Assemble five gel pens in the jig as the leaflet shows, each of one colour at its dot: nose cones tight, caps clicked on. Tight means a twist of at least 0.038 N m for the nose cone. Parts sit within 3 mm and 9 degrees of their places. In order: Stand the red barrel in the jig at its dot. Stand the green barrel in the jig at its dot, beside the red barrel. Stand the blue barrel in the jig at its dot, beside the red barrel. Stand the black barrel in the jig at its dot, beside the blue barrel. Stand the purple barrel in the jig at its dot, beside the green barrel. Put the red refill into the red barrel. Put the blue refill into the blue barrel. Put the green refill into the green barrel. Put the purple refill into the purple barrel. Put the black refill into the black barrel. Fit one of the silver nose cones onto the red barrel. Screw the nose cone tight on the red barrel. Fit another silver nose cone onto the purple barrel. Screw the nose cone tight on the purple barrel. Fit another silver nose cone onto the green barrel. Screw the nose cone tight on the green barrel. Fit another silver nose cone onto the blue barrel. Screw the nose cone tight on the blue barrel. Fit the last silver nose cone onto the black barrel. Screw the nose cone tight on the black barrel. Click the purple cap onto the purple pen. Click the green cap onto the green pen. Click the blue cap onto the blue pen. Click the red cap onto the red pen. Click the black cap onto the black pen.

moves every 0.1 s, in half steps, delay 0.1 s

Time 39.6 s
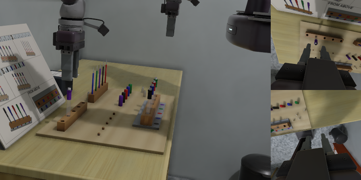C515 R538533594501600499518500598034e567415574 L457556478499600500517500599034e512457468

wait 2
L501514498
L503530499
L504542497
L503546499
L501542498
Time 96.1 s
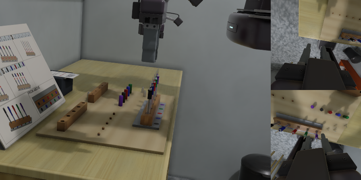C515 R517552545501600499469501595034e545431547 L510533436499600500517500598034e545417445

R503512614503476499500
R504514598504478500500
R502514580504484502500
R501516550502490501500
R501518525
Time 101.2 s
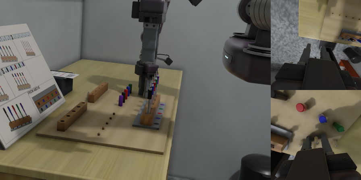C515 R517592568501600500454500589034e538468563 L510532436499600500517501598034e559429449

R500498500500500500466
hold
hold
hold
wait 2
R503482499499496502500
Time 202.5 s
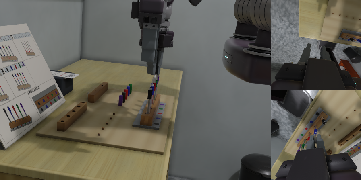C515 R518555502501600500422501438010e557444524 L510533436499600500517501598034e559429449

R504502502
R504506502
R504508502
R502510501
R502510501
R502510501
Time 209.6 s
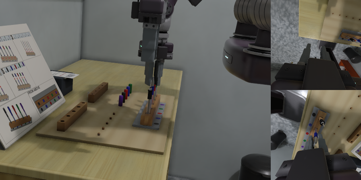C515 R519564502500600500418500443019e554449522 L510533436500600500517500598034e559429449

R502498501500386500500
R501500503500386500500
R503500504500386500500
R504498502499394502500
R504498502499432502500
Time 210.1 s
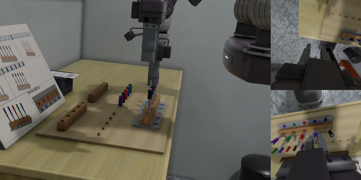C515 R518564503501600500507500400019e554450522 L510533436500600500517500598034e559429449

R502498501500474500500
hold
hold
R504498502499548502481
R504498502499594502500
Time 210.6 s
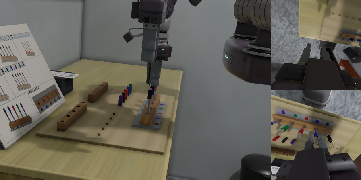C515 R518564502501600500524500403019e554450522 L510533436500600500517500598034e559429449

R504498502500614500500
R502498501500614500500
R502498501500614500500
R502498501498614499500
R502498501498614499500
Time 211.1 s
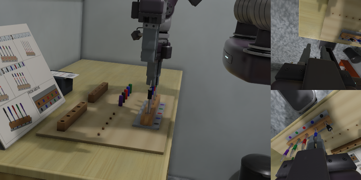C515 R518564502500600500429500429010e554450522 L510533436500600500517500598034e559429449

R502498501500614500500
R504498502500614500500
R504498502500614500500
R502498501500614500500
R502498501498614499500
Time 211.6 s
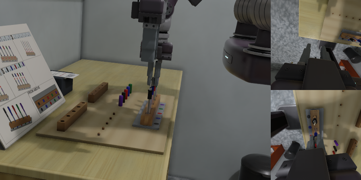C515 R518564503500600501403500525010e554450522 L510533436500600500517500598034e559429449

R502498501497614501500
R502498501499614502500
R504498502500614500500
R502498501498614499500
R502500501498614499500
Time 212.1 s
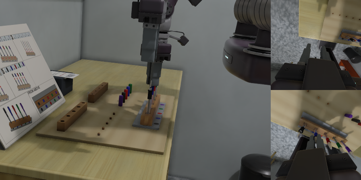C515 R518564503500600500473500596010e554450522 L510533436499600500517501598034e559429449

R502500501500614500500
R504498502500614500500
R504498502499614502500
R502498501499614502500
R502498501500614500500
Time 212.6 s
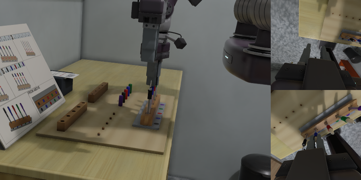C515 R518564503500600501570499572010e554450522 L510533436500600500517500598034e559429449

R502498501498614499500
R502498501499614502500
R502498501499614502500
R504498502499614502500
R502498501500614500500
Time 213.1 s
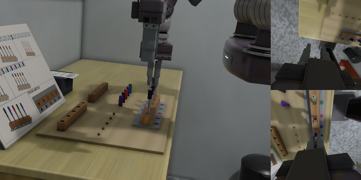C515 R518564502501600500597500476010e554450522 L510533436499600500517501598034e559429449

R502498501500606500500
R502498501500568500500
hold
R504498502499504502500
hold
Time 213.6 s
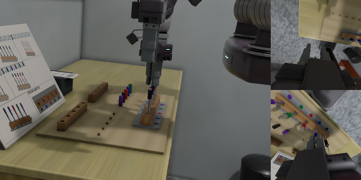C515 R518564502501600500565500424010e554450522 L510533436499600500517501598034e559429449

hold
R502498501500454500510
R502498501500408500509
R502500501500386500500
R504500502500386500500
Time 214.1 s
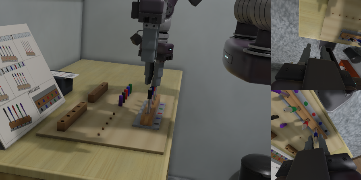C515 R518564502500600500591500458019e554450522 L510533436500600500517500598034e559429449

R503498504500386500500
R501498503500386500500
R502498501500386500500
R502498501500386500500
R504498502500386500500
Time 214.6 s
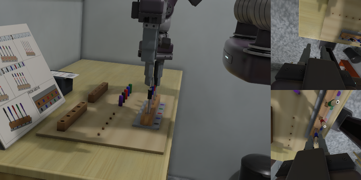C515 R518564502500600500582499557019e554450522 L510533436500600500517501598034e559429449

R504498502500386500500
R504498502500386500500
R502498501500386500500
R502498501500386500500
R502498501500388500500
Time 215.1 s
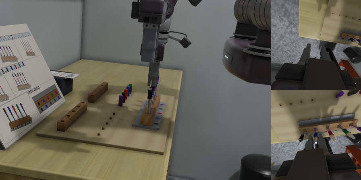C515 R518564502501600500491500600019e554450522 L510533436499600500517501598034e559429449

R504498502500386500500
R503500504499386502500
R501500503499386502500
R502498501502386501500
R502498501502386501500
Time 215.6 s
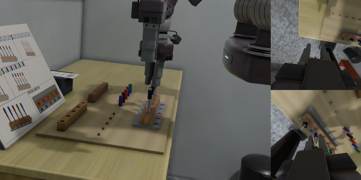C515 R518564503500600500410500543019e554450522 L510533436499600500517501598034e559429449

R504498502500388500500
R504498502500386500500
R502498501500386500500
R502498501500386500500
R502498501499386502500
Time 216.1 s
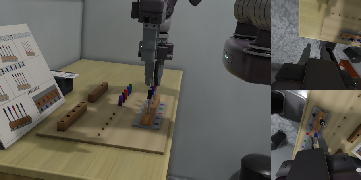C515 R518564502501600500417501444019e554450522 L510533436499600500517501598034e559429449

R504498502499386502500
R504498502500386500500
R503498504500386500500
R501498503499394502500
R502498501499432502500
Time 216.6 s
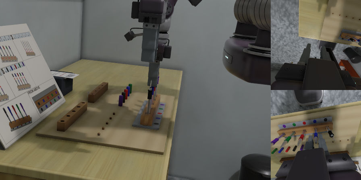C515 R518564503501600500507500400019e554450522 L510533436499600500517500598034e559429449

hold
hold
R502500501500500500500
hold
R504498502500508500481
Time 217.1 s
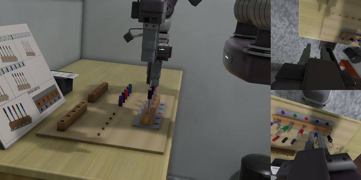C515 R518564502500600500527500404019e554450522 L510533436499600500517501598034e559429449

R503498504500548500500
R503498504500590500500
R502498501500610500500
R502498501500614500500
R504498502500614500500
